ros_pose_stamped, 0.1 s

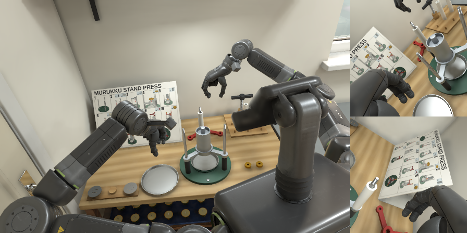R 626 -142 256, 1 0 -100, 57 82 1, 35, tips 15 22 124, 24 72 125, 6 72 125, -10 40 66, -21 39 60. L 426 181 257, 0 0 -100, -82 57 0, 44, tips 15 -17 124, 23 -76 125, 6 -76 125, -10 -40 66, -22 -39 59. Base. Camera -173 287 794, 78 -23 -58, -36 -93 -11
right_pose: {position: {x: 0.6262, y: -0.1422, z: 0.2564}, orientation: {x: 0.299, y: 0.954, z: 0.002, w: 0.006}}
right_gripper: {position: 0.0352}
right_thumb: {thumb_x: 0.0145, thumb_y: 0.0218, thumb_z: 0.1245}
right_index: {index_x: 0.0238, index_y: 0.0719, index_z: 0.1255}
right_middle: {middle_x: 0.0061, middle_y: 0.0721, middle_z: 0.1251}
right_ring: {ring_x: -0.0099, ring_y: 0.0403, ring_z: 0.0660}
right_little: {little_x: -0.0211, little_y: 0.0390, little_z: 0.0596}
left_pose: {position: {x: 0.4257, y: 0.1810, z: 0.2569}, orientation: {x: -0.463, y: 0.886, z: 0.002, w: 0.001}}
left_gripper: {position: 0.0441}
left_thumb: {thumb_x: 0.0150, thumb_y: -0.0174, thumb_z: 0.1242}
left_index: {index_x: 0.0234, index_y: -0.0764, index_z: 0.1254}
left_middle: {middle_x: 0.0062, middle_y: -0.0765, middle_z: 0.1252}
left_ring: {ring_x: -0.0099, ring_y: -0.0401, ring_z: 0.0662}
left_little: {little_x: -0.0217, little_y: -0.0389, little_z: 0.0593}
base: {forward: 0.0000, left: 0.0000, turn_left: 0.000}

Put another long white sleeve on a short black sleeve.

right_pose: {position: {x: 0.6360, y: -0.1915, z: 0.2353}, orientation: {x: 0.299, y: 0.954, z: 0.002, w: 0.006}}
right_gripper: {position: 0.0351}
right_thumb: {thumb_x: 0.0147, thumb_y: 0.0216, thumb_z: 0.1245}
right_index: {index_x: 0.0237, index_y: 0.0715, index_z: 0.1254}
right_middle: {middle_x: 0.0061, middle_y: 0.0722, middle_z: 0.1250}
right_ring: {ring_x: -0.0100, ring_y: 0.0403, ring_z: 0.0656}
right_little: {little_x: -0.0207, little_y: 0.0391, little_z: 0.0597}
left_pose: {position: {x: 0.4255, y: 0.1810, z: 0.2571}, orientation: {x: -0.463, y: 0.886, z: 0.002, w: 0.002}}
left_gripper: {position: 0.0443}
left_thumb: {thumb_x: 0.0153, thumb_y: -0.0170, thumb_z: 0.1242}
left_index: {index_x: 0.0234, index_y: -0.0765, index_z: 0.1254}
left_middle: {middle_x: 0.0062, middle_y: -0.0766, middle_z: 0.1252}
left_ring: {ring_x: -0.0099, ring_y: -0.0402, ring_z: 0.0663}
left_little: {little_x: -0.0216, little_y: -0.0389, little_z: 0.0591}
base: {forward: 0.0000, left: -0.0001, turn_left: 0.000}
